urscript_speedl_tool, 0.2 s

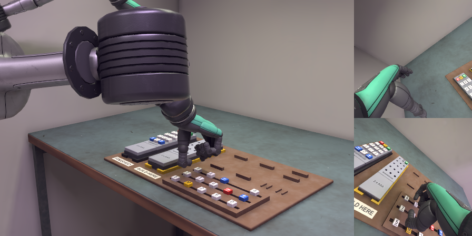R 40 333 823, 0 100 1, 74 0 68, 15, tips 17 26 106, 17 69 108, 7 44 74, -10 41 66, -21 39 59. L -108 98 1190, 0 100 0, -71 0 -70, 96, tips 15 12 123, 21 -106 124, 4 -106 125, -13 -107 122, -28 -104 102. Base. Camera 378, 0 26 96, 100 1 0

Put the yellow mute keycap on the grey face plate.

speedl(in_tool([-0.083, -0.149, 0.021, 0.00, 0.00, 0.00]), a=5) # right
rq_move(213) # right
set_thumb([0.000, 0.000, 0.000]) # right
set_index([0.000, 0.000, 0.000]) # right
set_middle([0.000, 0.000, 0.000]) # right
set_ring([0.000, 0.000, 0.000]) # right
set_little([0.000, 0.000, 0.000]) # right
speedl(in_tool([0.000, 0.000, 0.000, 0.00, 0.00, 0.00]), a=5) # left
rq_move(0) # left
set_thumb([0.000, 0.000, 0.000]) # left
set_index([0.000, 0.000, 0.000]) # left
set_middle([0.000, 0.000, 0.000]) # left
set_ring([0.000, 0.000, 0.000]) # left
set_little([0.000, 0.000, 0.000]) # left
set_base([0.000, 0.000, 0.00])
